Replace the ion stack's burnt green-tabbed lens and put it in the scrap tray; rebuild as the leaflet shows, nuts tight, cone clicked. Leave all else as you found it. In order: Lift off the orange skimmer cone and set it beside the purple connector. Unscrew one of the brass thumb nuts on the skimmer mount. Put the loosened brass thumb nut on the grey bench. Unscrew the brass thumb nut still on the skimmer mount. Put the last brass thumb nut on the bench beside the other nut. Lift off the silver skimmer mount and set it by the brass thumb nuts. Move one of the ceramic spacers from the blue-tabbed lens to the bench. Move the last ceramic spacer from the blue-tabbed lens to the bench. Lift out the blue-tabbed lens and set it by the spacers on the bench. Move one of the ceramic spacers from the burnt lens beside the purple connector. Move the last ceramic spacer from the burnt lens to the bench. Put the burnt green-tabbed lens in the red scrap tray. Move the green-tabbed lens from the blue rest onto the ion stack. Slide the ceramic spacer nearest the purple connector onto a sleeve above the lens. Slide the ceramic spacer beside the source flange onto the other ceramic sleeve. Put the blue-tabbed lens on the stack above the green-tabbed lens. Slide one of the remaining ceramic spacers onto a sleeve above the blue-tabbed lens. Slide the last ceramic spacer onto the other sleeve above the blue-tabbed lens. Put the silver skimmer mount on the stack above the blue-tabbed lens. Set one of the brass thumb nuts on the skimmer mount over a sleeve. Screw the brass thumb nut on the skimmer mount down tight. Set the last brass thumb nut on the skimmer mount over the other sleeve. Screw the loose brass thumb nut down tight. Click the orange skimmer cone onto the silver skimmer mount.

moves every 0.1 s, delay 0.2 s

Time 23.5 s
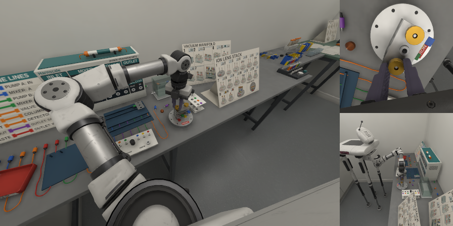C545 R512598359500600501599501486023e437545307

R501501500500440500500e500502501
R500501500500440500500e500500500
R500501500500440500500e500498499
R500501500500439500500e500500500
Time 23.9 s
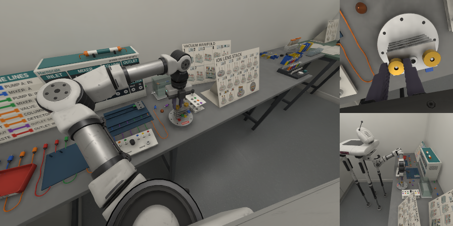C545 R512598359499600501583500556023e437546308

R500501500500439500500
R500501500500440500500e502489496
R500501500500444500510
R500501500500463500507
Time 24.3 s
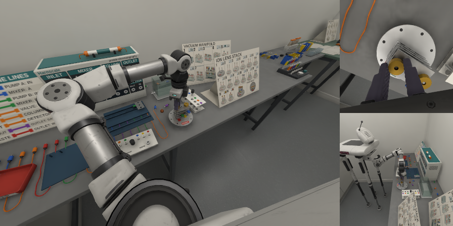C545 R512598359499600501504499600023e437543307

R500501500500484500500
hold
R500500500500504500500
R500499500500524500500
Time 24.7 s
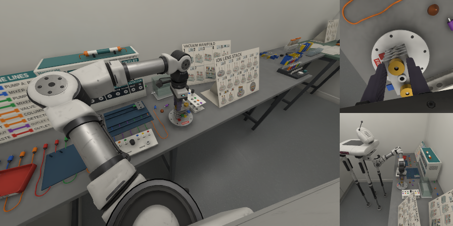C545 R512599359499600500471499596030e438540305

R501500500500545500500
R500500500500557500500
R500500500500560500500e496523508
R500500500500560500500
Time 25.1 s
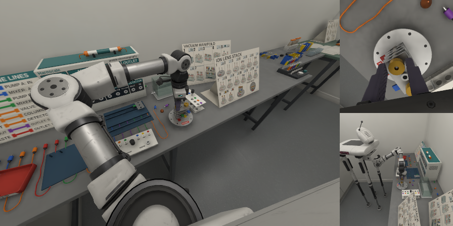C545 R512599359499600500511500599030e437544307

R500500500500560500500
R500500500500560500500
R500500500500560500500
R500500500500560500500
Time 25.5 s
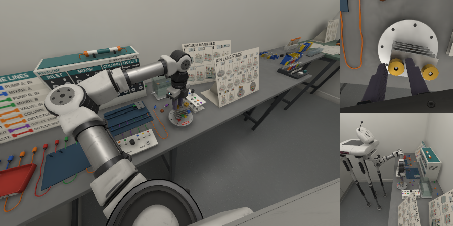C545 R512598359499600500587500550030e436552310

R500500500500560500500e500503501
R500500500500560500500
R499500500500560500500e499503500
R500500500500561500500e500498499
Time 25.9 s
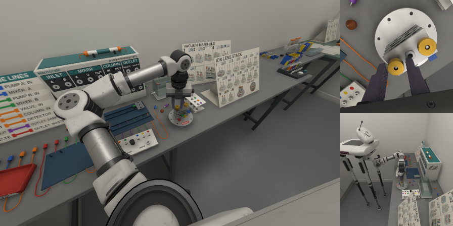C545 R512598359499600501595501469030e436555311

R500500500500561500500
R500500500500560500500e500497499
R500501500500560500500e500497499
R499500501500560500500
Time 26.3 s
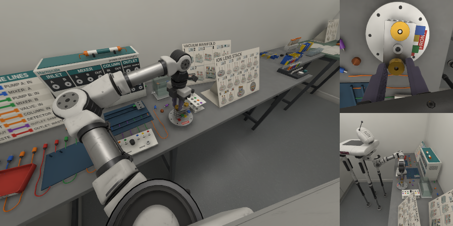C545 R512598359500600500541501409030e436556311

R500500500500560500500e500502501
R500500500500560500500e500497499
R500500500500560500500
R501500500500560500500e501498500
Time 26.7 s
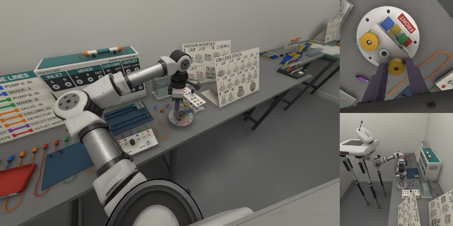C545 R512599359499600501460500408030e436555310

R501500500500560500500e501500501
R499500500500560500500
R500500500500561500500e500500500
R500500500500560500500e500497499
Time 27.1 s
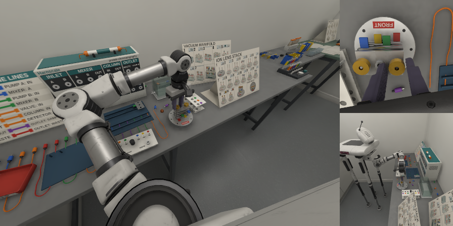C545 R512599359500600501409500459030e436557311

R500499500500560500500
R500500500500560500500
R500501500500557500500
R500500500500537500500
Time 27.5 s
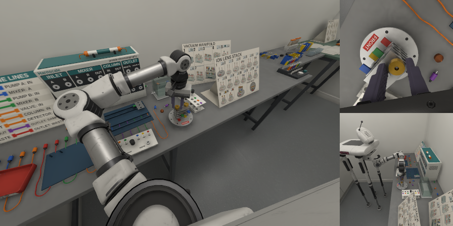C545 R512599359500600500413500549030e436558312

R500500500500515500500
hold
R500500500500500500470
R500500500
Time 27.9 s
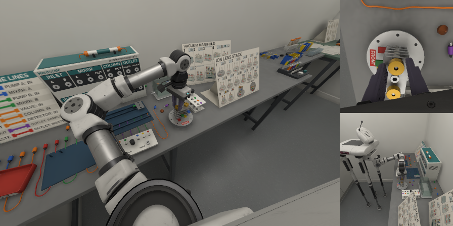C545 R512599359500600500434500575030e436561312

hold
hold
hold
hold
hold
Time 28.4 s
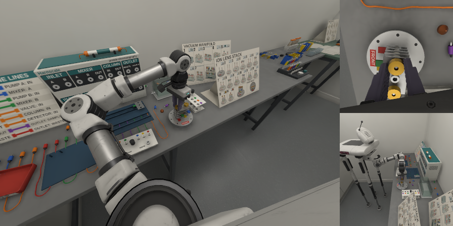C545 R512599359500600500434500575023e436561312

hold
R500500500500477500500
R500500500500454500500
R500500500500441500500
R500500500500440500500
R500500500500440500500
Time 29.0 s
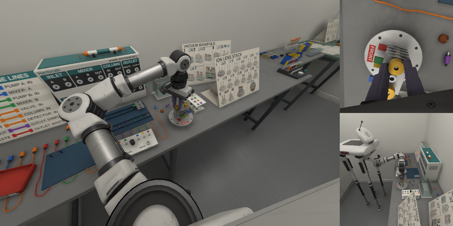C545 R512599359500600500406500534023e436557311

R500500500500440500500e502480494
R500500500499440500500
R500500500499439500500
R500500500499439500500
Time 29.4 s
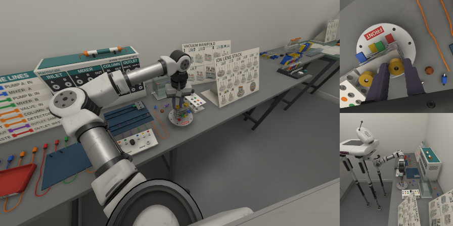C545 R512598359500600501407500462023e436550309

R500500500500440501500e501493498
R501500500500440501500
R501501500500440500500e500501501
R501501500500440500500e500501501
